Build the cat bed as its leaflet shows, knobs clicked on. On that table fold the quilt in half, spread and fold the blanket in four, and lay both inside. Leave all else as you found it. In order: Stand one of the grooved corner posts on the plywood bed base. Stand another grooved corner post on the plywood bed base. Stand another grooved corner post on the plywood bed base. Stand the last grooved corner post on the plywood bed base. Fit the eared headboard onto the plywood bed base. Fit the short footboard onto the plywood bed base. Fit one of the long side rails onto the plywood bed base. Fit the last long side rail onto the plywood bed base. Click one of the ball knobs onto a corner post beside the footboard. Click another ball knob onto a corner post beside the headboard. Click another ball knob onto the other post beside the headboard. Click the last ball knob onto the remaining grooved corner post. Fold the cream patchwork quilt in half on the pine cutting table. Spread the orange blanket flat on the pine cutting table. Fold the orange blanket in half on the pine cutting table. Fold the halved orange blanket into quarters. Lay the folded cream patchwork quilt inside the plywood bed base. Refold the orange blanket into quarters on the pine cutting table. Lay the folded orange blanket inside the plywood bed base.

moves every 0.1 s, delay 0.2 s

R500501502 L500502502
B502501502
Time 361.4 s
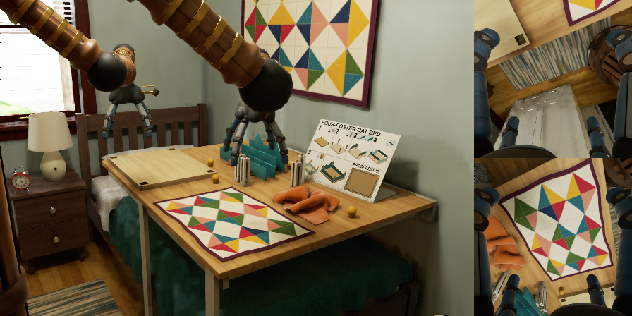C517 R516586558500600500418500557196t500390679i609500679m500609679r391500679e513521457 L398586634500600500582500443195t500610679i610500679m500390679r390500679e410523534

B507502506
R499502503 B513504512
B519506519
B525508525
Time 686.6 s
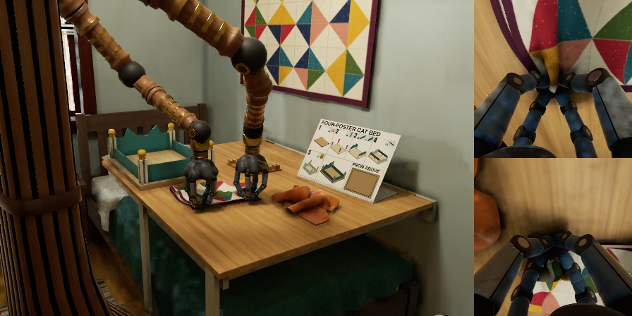C517 R518653634500600500405500532017t500490680i513499681m500526679r480499680e509513557 L469653613500600500543500590020t500524679i520499680m500484681r484501681e394538670

Rt500507501i489500498 Lt500478487i466501478m500533475r535498475
Rt500509497i484500493m500491497r510501496 Lt500477486i463500475m500536472r538498471
Rt500517488i468499482m500477489r524501487 Lt500481488m500535473r537497472
Rt500525480i454498469m500465479r535500477 Li465500476r536496473
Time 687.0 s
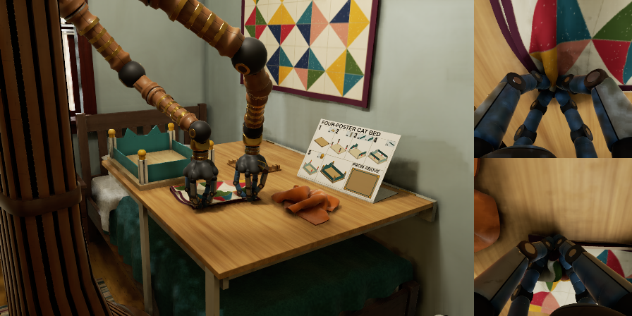C517 R518653634500600500405500532013t500494682i512501684m500526679r480499679e509513557 L469653613500600500543500590010t500518676i517500678m500488679r487504679e394538670

Rt500526479i451497465m500463476r533501476
Rt500525481i452497466m500465477r531501478
hold
hold
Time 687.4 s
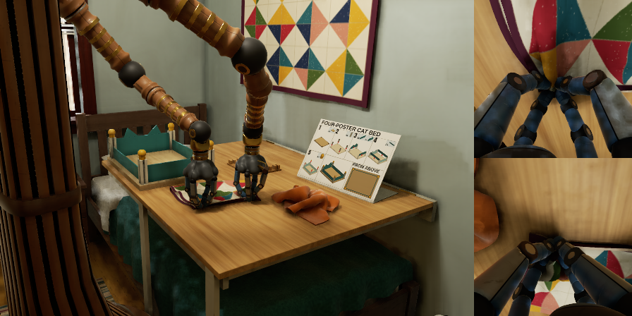C517 R517653633499600500405499531008t500495679i510502684m500523678r488498676e508513558 L469653613501600500543500590009t500517676i517500678m500488678r488504679e394538670

hold
R500501500
R499496501 L498496501
R499490502 L497490501
R498483503 L497483501
R496477504 L497478502
R496475505 L496476502
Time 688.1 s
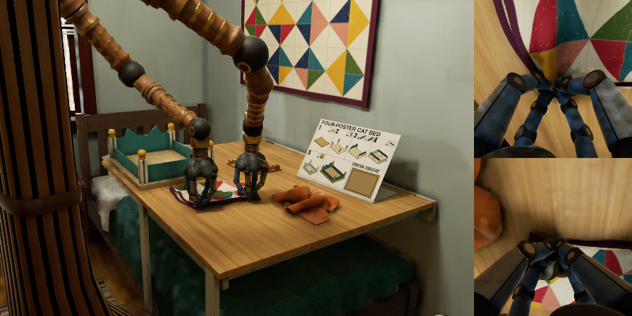C517 R517649634500600500405500531007t500495679i510502684m499522678r488498676e510510556 L468649614501600500543500590008t500517676i517500678m500489678r488504679e392537673

R497475505e510482500 L496476502500499501500
R496475506500500500500 L496475502
R497475506 L497476502e503490512
R498480504500500500500 L497481501
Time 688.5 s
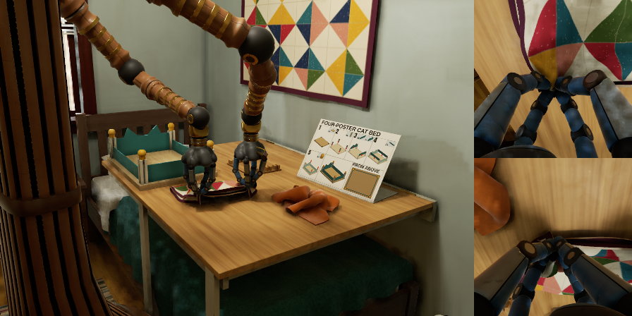C517 R516638637500600500405500531007t500495679i510502684m499522678r488498676e514503555 L467637615500600500542500591008t500517676i517500678m500489678r488504679e391535679

R498486503 L497487500
R498494501 L497494499
hold
R499500500
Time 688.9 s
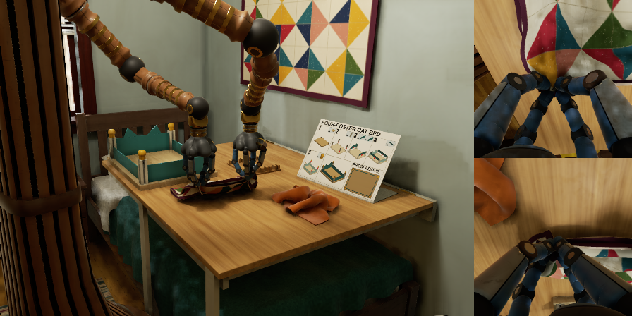C517 R515631638500600500405500531007t500496679i510502684m499522678r488498676e516499554 L467631615500600500542500591008t500517676i517500678m500489678r488505679e391533682

hold
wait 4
R498497502 L498497501
R497493503 L497494502500499500500
R496489505500499500500 L495490504500498500500
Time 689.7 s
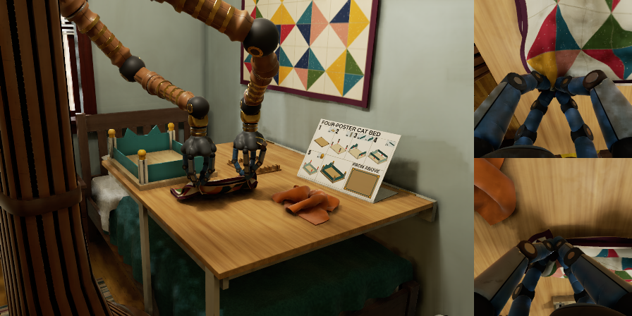C517 R515631638500600500405500531007t500496679i510502684m499522678r488498676e516499554 L467631615500600500542500591008t500517676i517500678m500489678r488505679e391533682

R494485506 L494486505500497500500
R492481508500499499500 L494482506500497500500
R492479509500498499500 L493480506500497500500
R492479509500498500500e506484507 L493480507500496500500
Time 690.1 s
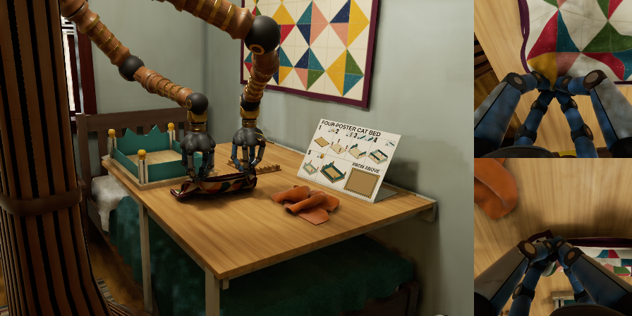C517 R514625640500600500405500530007t500496679i510502684m499522678r488498676e518496555 L465625617500600500539500592008t500517676i517500678m500489678r488505679e389532686

R492479509 L493480506500496501500
R493479509500499500500 L493480506500497501500
R492479509500498500500 L493480506500497500500
R492478509500498500500 L493480507501496500500
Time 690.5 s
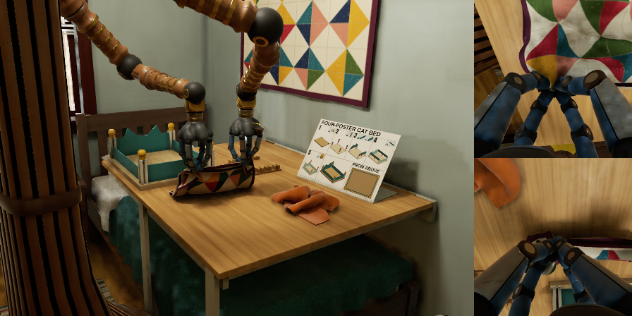C517 R511616644501600500404501528007t500496679i510502684m499522678r488498676e520490557 L463616620500600500534500594008t500517676i517500678m500489678r488505679e386531690

R491478509 L492479507501496501500
R491479509500498500500 L492479507500496501500e499492511
R491479510 L493480507500497501500
R491480511500498500500 L492482509500497501500
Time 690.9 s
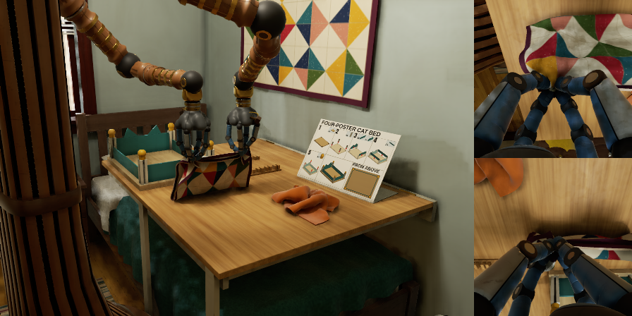C517 R508607648501600500403501526007t500496679i510502684m499522678r488498676e521485558 L461606623500600500528500596008t500517676i517501678m500489678r488505679e384530695

R490481512e501488513 L491482510500496500500
R489482514e501487514 L489483511
R487483515 L488485512
R486486515 L488487513
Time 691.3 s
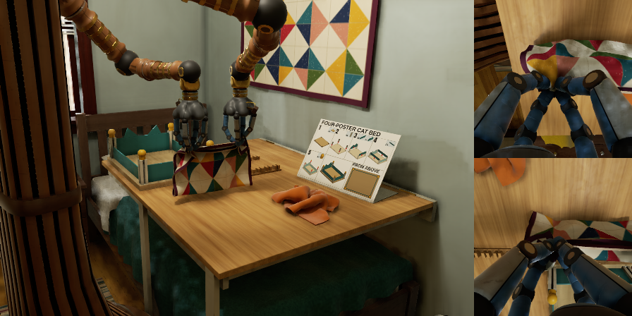C517 R505599652501600500403501524007t500496679i510502684m499522678r488498676e522482561 L458599627500600500524500597008t500517676i517501678m500489678r488505679e382528698

R487487516 L488487513
R486488517 L487488514
R486488517 L487489514
R486488517 L487490515
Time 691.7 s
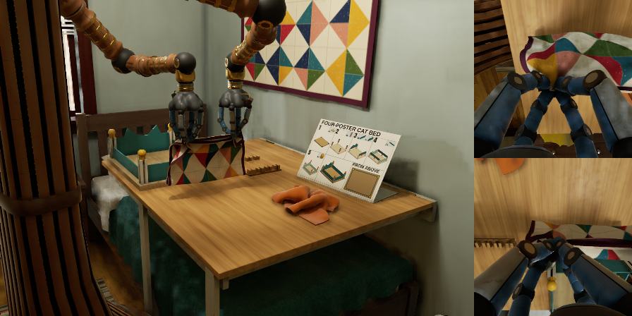C517 R499592660501600500403501524007t500496679i510502684m499522678r488498676e521479569 L453591633501600500524500597008t500517676i517501678m500489678r488505679e376526705

R486489517e496493519 L487490515
R485490518 L486491515
R486491518 L486492516
R486493518 L486493517
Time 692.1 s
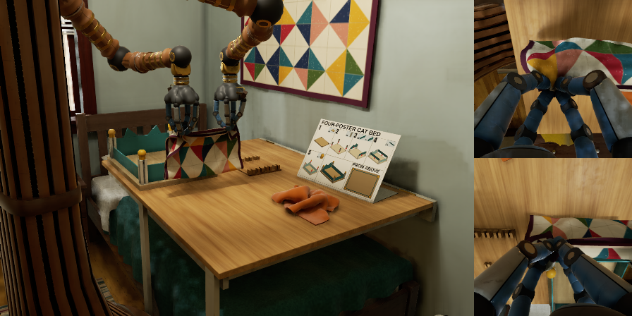C517 R494586668501600500403501524007t500496679i510502684m499522678r488498676e520477576 L448586640501600500524500597008t500517676i517501678m500489678r488505679e369524710

R486495518 L486494517
R485497519 L486497518
R486498519e491499522 L486499519
R488499517e491498522 L487500517
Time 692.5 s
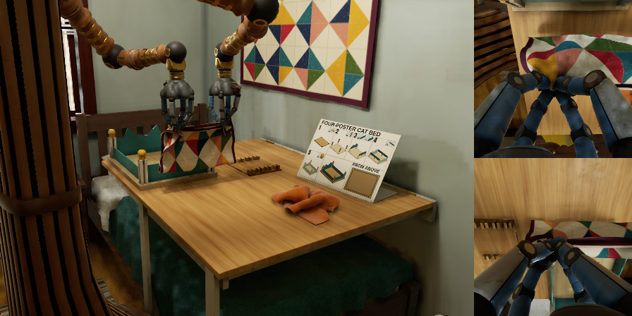C517 R488583677500600500403501523007t500496679i510502684m499522678r488498676e517477585 L443583648501600500524500597008t500517676i517501678m500489678r488505679e362522715

R490500515e492500517 L488500514
R492501511e494500512 L491500510
R494500506 L494501507
R497500502 L497501503
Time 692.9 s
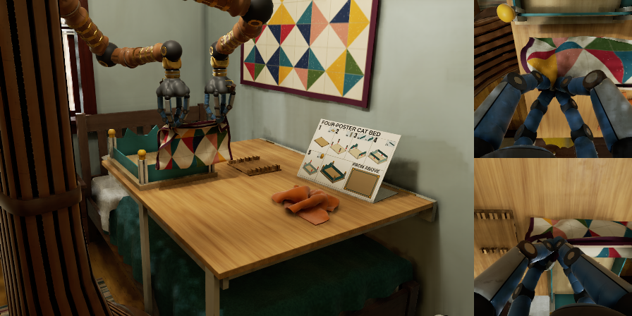C517 R483583684500600500403501523007t500496679i510502684m499522678r488498676e514477592 L438583656501600500524500597008t500517676i517501678m500489678r488505679e354520719

hold
hold
R500500499
hold
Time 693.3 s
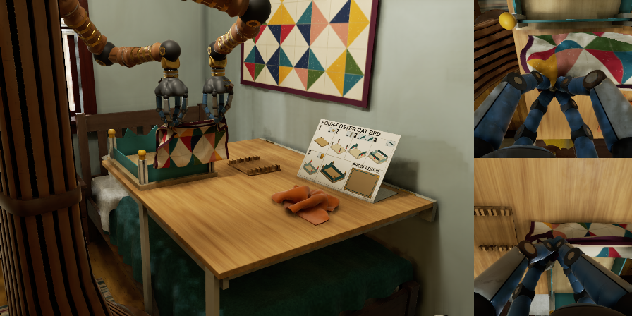C517 R482583686501600500403501524007t500496679i510502684m499522678r488498676e513477593 L437583658500600500524500597008t500517675i517501678m500489678r488505679e353520719

hold
hold
hold
hold
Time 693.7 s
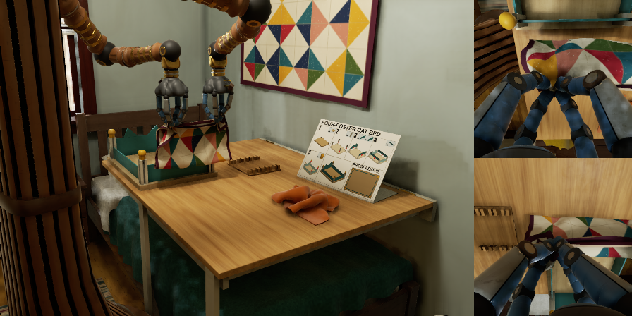C517 R482583686501600500403501523007t500496679i510502684m499522678r488498676e513477593 L437583658500600500524500597008t500517675i517501678m500489678r488505679e353520719

hold
hold
hold
hold
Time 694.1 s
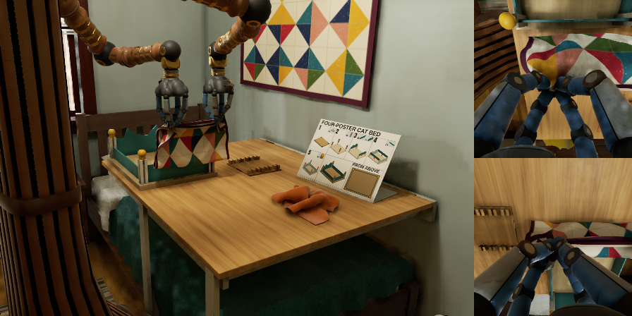C517 R482583686501600500403501523007t500496679i510502684m499522678r488498676e513477593 L437583658500600500524500597008t500517675i517501678m500489678r488505679e353520719

hold
hold
hold
hold
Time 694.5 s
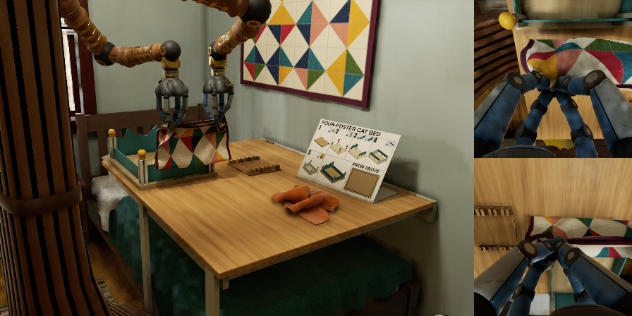C517 R482583686501600500403501523007t500496679i510502684m499522678r488498676e513477593 L437583658500600500524500597008t500517675i518501678m500489678r488505679e353520719

hold
hold
hold
hold
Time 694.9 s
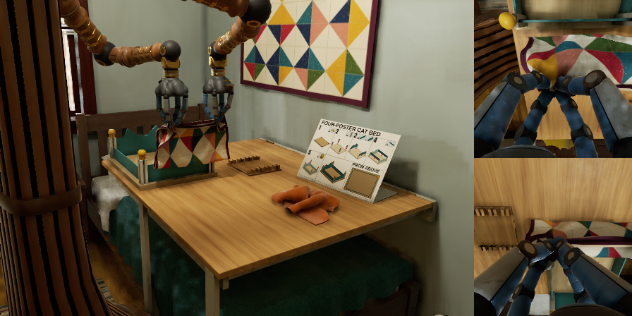C517 R482583686501600500403501523007t500496679i510502684m499522678r488498676e513477593 L437583658500600500524500597008t500517675i518501678m500489678r488505679e353520719

hold
hold
R499504500 L499504499
R499508500 L498508500
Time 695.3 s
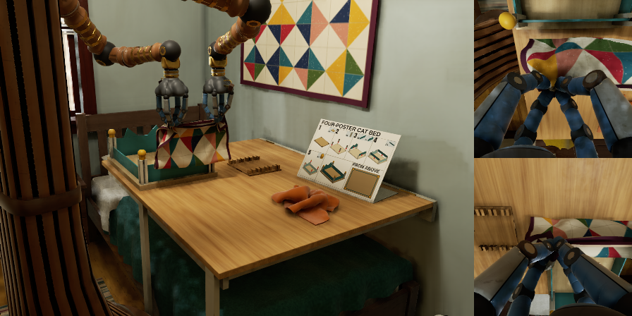C517 R482583686501600500403501523007t500496679i510502684m499522678r488498676e513477593 L437583658500600500524500597008t500517675i518501678m500489678r488505679e353520719

R498513501 L497513501
R498516502 L497517502
R498520502500499500500 L497521502
R498523501 L497523501500499500500
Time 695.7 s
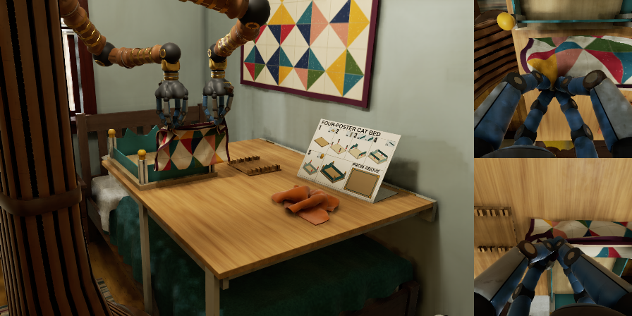C517 R482587686500600500403500523007t500496679i510502684m499522678r488498676e512481594 L436587658500600500523500597008t500517675i518501678m500489678r488505679e352521719

R500524498 L498524498
R502523495e496511500 L502523494
R506520491501500500500e500507495 L505522490500500500500
R508519486e502507491 L507520486
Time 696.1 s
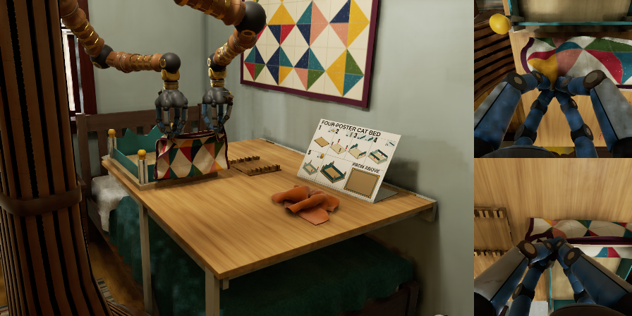C517 R482598687500600499403500523007t500496679i510502684m499522678r488498676e509487595 L436597659500600500523500597008t500517675i518501678m500489678r488505679e351524716

R509518484e503507490 L508518484
R509517485e502508490 L508518484
R509517485e502507490 L508518484
R509518485e502507490 L508518485
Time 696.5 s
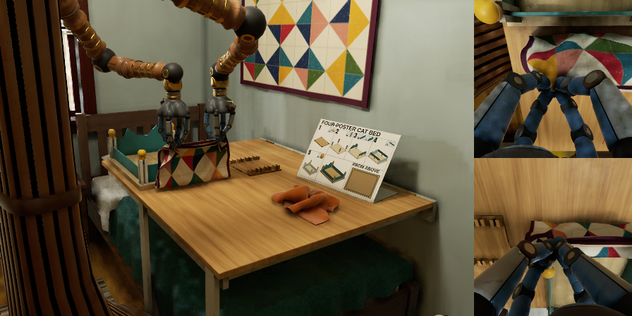C517 R484605682500600500403500523007t500496679i510502684m499522678r488498676e510489592 L439605654499600500523500597008t500517675i518501678m500489678r488505679e354527713

R509517485e502507490 L508518484
R510516485e502506490 L509517484
R510516485e502506490 L509516483
R509516484e502506490 L509516483
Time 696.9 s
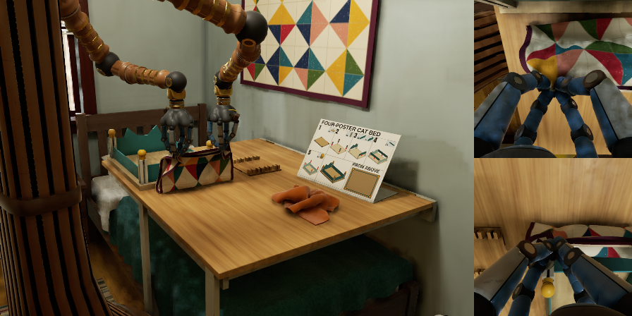C517 R489613675500600500403500522007t500496679i510502684m499522678r488498676e511494585 L443613647499600500523500597008t500517675i518501678m500489678r488505679e361532706

R509516483 L509516483
R509516484 L509516483
R509516484 L509516483
R509516484 L509516483
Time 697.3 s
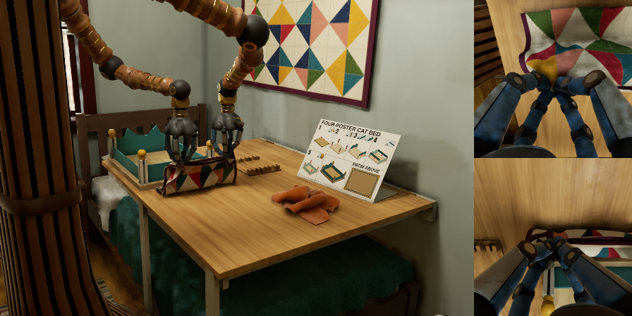C517 R493621668500600500403500522007t500496679i510502684m499522678r488498676e512497580 L448620640499600500523500597008t500517675i518501678m500489678r488505679e366535700

R509516485 L508517483
R510515485 L508517484
R509515484e501503492 L509516484
R509516484 L509515483
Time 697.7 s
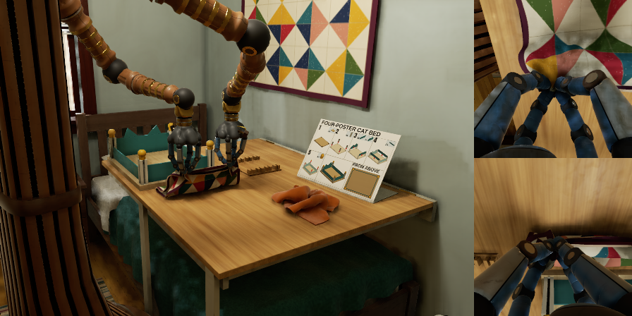C517 R498628661500600500403500522007t500496679i510503684m499522678r488498676e512501574 L452628633499600500523500597008t500517675i518501678m500489678r488505679e372538693

R509515484 L509515483
R509515484 L509515483
R510515484 L509516482
R509515485 L509515483
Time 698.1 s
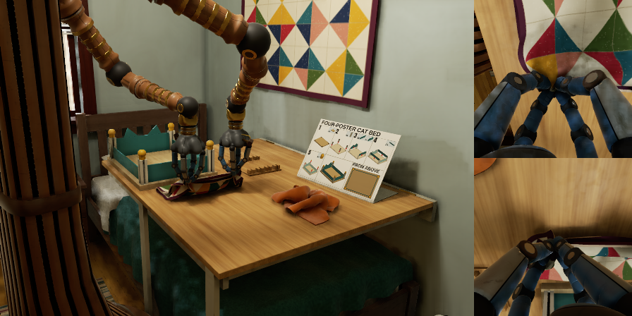C517 R502635653500600500403500523007t500496679i510502684m499522678r488498676e512503569 L457634626499600500523500597008t500517675i518501678m500489678r488505679e377540685

R508513487 L507514485
R507512488 L506512487
R505509491 L504509490
R503506494 L503506493
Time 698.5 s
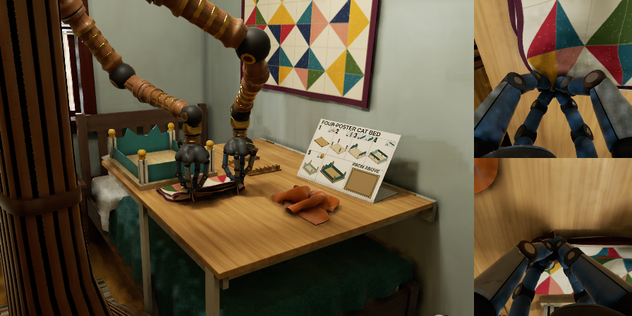C517 R506641647500600500403500523007t500496679i510503684m499522678r488498676e511506565 L461641619499600500523500597008t500517675i518501678m500489678r488505679e382541678

L500503496
hold
R499500500
hold
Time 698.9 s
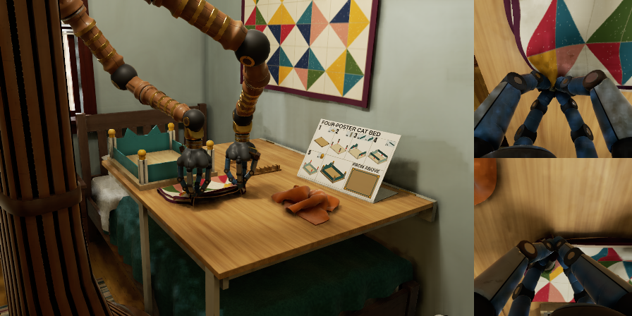C517 R508643644500600500403500522007t500496679i510502684m499522678r488498676e511507564 L462643617499600500523500597008t500517675i518501678m500489678r488505679e384541677

R499499500
R499497501e502495504 L499499499
R499495502500501500500 L499498499
R499492503 L500498501
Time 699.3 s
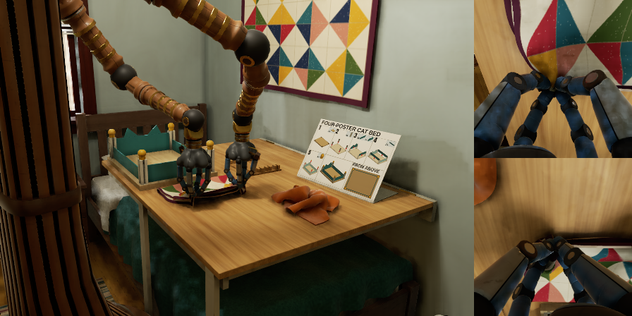C517 R508643644500600500403500523007t500496679i510502684m499522678r488498676e511506564 L462643616500600500523500597008t500517675i518501678m500489678r488505679e384541677

R500490504 L501499502
R504491505 L504504502
R507495506 L508510503
R509497507 L510512504
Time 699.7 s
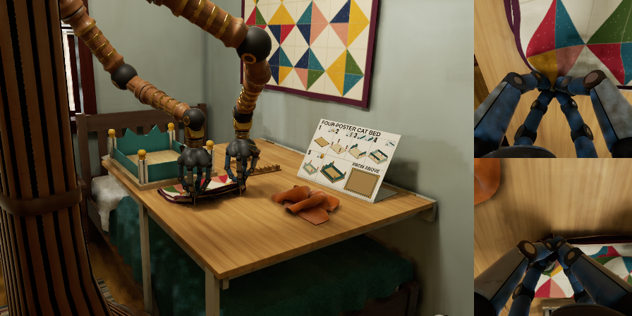C517 R508639646500600500403500523007t500496679i510502684m499522678r488498676e512504565 L463642617500600500523500597008t500517675i518501678m500489678r488505679e385541676

R509498507 L510513504
R509499507 L509513504
R508499506 L508512503
R503502502 L502509499
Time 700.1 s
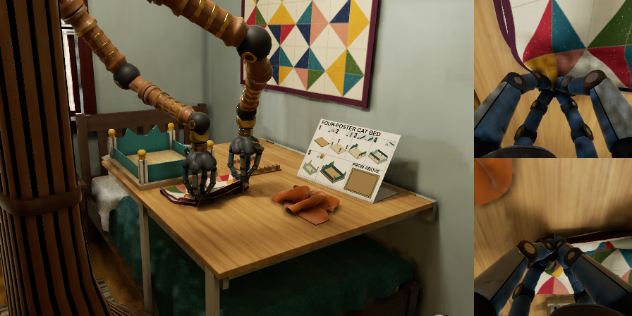C517 R512638648499600500403499523007t500496679i510503684m499523678r488498676e512504567 L468647619499600500523500597008t500517675i518501678m500489678r488505679e389540673

R497506497 L495507495
R492508493e500501499 L489505492
R490508490 L486503490
R490508490 L486501490
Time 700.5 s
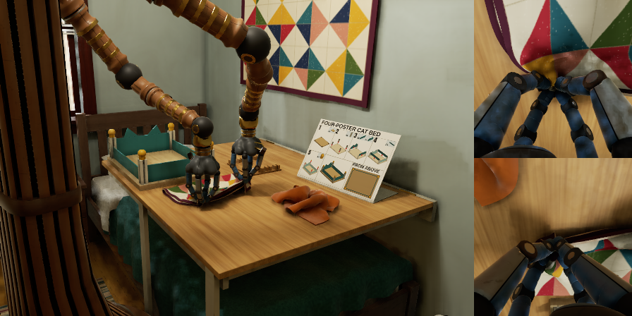C517 R513640648499600500403499523007t500496679i510503684m499523678r488498676e511505567 L469651618500600500523500597008t500517676i517501678m500489678r488505679e389541671

R489509490 L487501491e496500503
R489510491 L487501491499500500500
R490511491 L487501492
R489511490 L487501492
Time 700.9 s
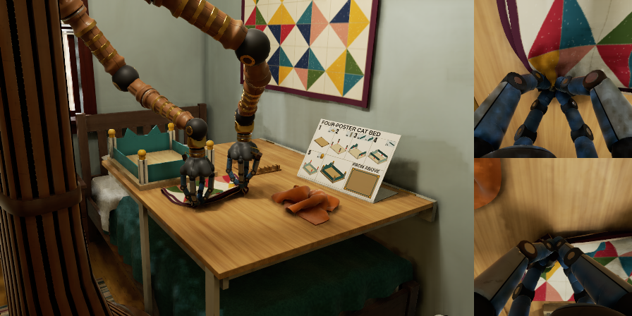C517 R508644644500600500403500523007t500496679i510503684m499522678r488498676e511507564 L464651614500600500523500597008t500517675i517501678m500489678r488505679e386542672

R489510490 L487501491
R489509492 L488501492
R491507493 L490501493
R493506494 L492501495
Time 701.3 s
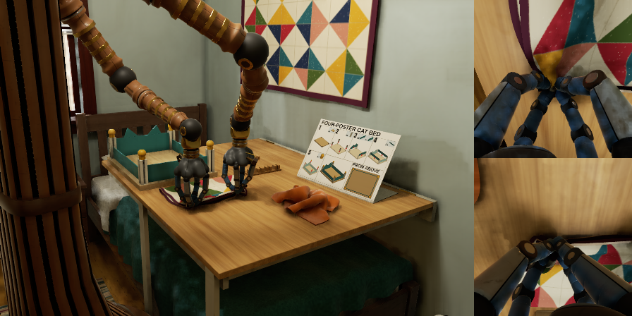C517 R504649640500600500403500523007t500496679i510503684m499522678r488498676e509510562 L459651611500600499523500597008t500517675i517501678m500489678r488505679e383544672

R495504496 L494501497
R497502499
R498501500
L498500499
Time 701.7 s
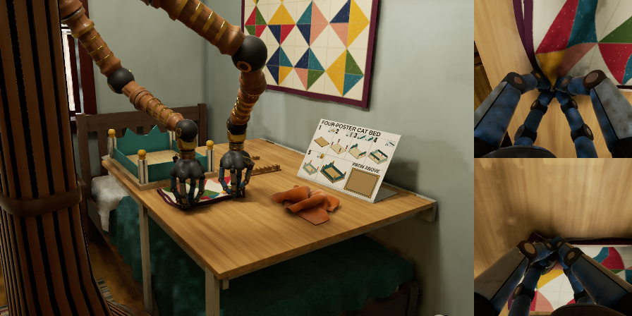C517 R502651638500600500403500523007t500496679i510503684m499522678r488498676e509511560 L456651609500600500523500597008t500517675i517501678m500489678r488505679e381545672

hold
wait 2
R501502501 L500503501
R502504502 L502504502
R503504503 L502504502
